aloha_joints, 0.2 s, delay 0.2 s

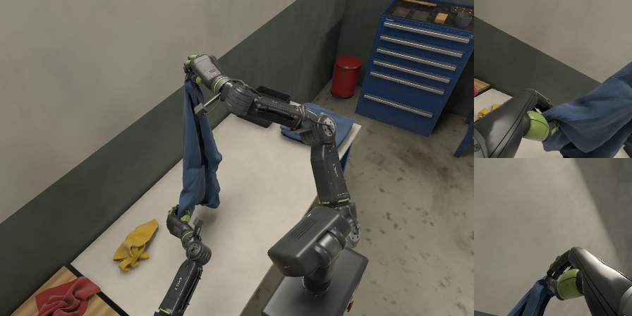R joints 140 32 -93 74 46 -69 56, 599 -234 759, 81 -23 -53, 51 -13 85, 1, tips 16 43 122, 22 59 125, 4 58 125, -13 54 122, -28 55 109. L joints 64 27 -72 111 1 -61 137, 569 -49 290, 47 -80 -37, -88 -44 -17, 0, tips 16 -43 122, 21 -59 125, 4 -58 124, -13 -55 122, -28 -57 109. Torso joints 437. Base. Camera -52 360 1294, 44 -53 -73, -80 -59 -6
[1.119, 0.466, -1.257, 1.937, 0.015, -1.057, 2.390, 0.00, 0.016, -0.043, 0.122, 0.021, -0.059, 0.125, 0.004, -0.058, 0.124, -0.013, -0.055, 0.122, -0.028, -0.057, 0.109, 2.442, 0.558, -1.618, 1.296, 0.800, -1.205, 0.986, 0.01, 0.016, 0.043, 0.122, 0.022, 0.059, 0.125, 0.004, 0.058, 0.125, -0.013, 0.054, 0.122, -0.028, 0.055, 0.109, 0.437, 0.000, 0.000, 0.000]

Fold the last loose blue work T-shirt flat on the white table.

[1.223, 0.617, -1.248, 2.045, 0.167, -1.090, 2.235, 0.00, 0.016, -0.050, 0.119, 0.021, -0.051, 0.123, 0.004, -0.058, 0.124, -0.013, -0.054, 0.122, -0.028, -0.057, 0.109, 2.441, 0.635, -1.595, 1.351, 0.842, -1.191, 0.944, 0.00, 0.016, 0.051, 0.119, 0.021, 0.052, 0.123, 0.004, 0.055, 0.124, -0.013, 0.054, 0.122, -0.027, 0.056, 0.109, 0.437, 0.000, 0.000, 0.000]
